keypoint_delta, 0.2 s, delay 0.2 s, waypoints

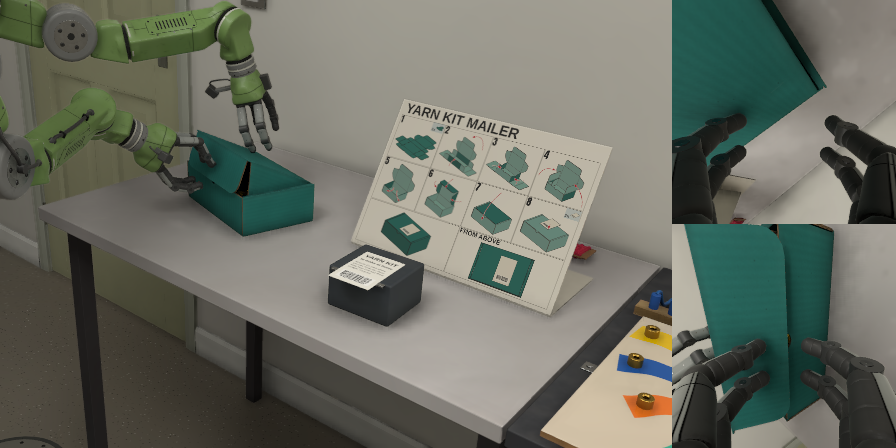R -252 543 1499, 69 56 45, -47 83 -31, 34, tips 18 -25 146, 18 25 146, -18 25 147, -18 -23 146. L -133 504 1633, 28 95 13, 8 -16 98, 77, tips 18 48 147, 18 -45 147, -18 -48 147, -18 47 147. Base. Camera 642, 2 40 92, 100 -5 0

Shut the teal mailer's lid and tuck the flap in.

R501500501502495501498503499t500498501i500500500m500500500r500496501 L507499505503495527496504474t500511500i500479499m500489500r500512500 B500500500
